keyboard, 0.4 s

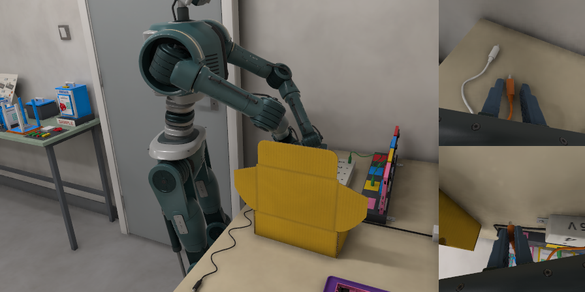R 301 617 1129, 48 69 -55, 46 34 82, 10. L 370 656 1429, 24 64 73, 95 0 -32, 27. Base. Camera 676, -2 38 93, 100 6 0

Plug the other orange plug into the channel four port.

R> x10 L> f3 q2
